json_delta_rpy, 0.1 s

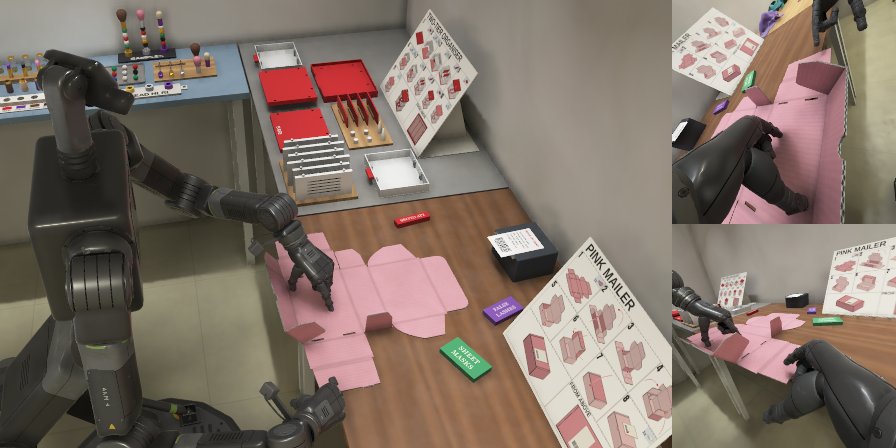R 376 -260 829, -4 74 -67, 94 25 22, 52, tips 15 1 126, 15 92 127, 6 44 73, -10 40 65, -22 39 59. L 434 17 814, 1 -1 -100, -64 77 -1, 67, tips 16 10 122, 15 -99 125, 6 -44 74, -10 -40 66, -21 -39 60. Base. Camera 180 -1197 2088, 19 74 -65, 97 -24 1

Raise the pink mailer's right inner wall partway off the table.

{"right": {"position": {"x": -7.9, "y": -7.6, "z": -3.7}, "rotation": {"roll": 1.1, "pitch": 2.3, "yaw": -3.0}, "grip": 0.59, "thumb": {"thumb_x": 0.0, "thumb_y": 1.0, "thumb_z": -0.1}, "index": {"index_x": 0.0, "index_y": -1.3, "index_z": -0.2}}, "left": {"grip": 0.54}}
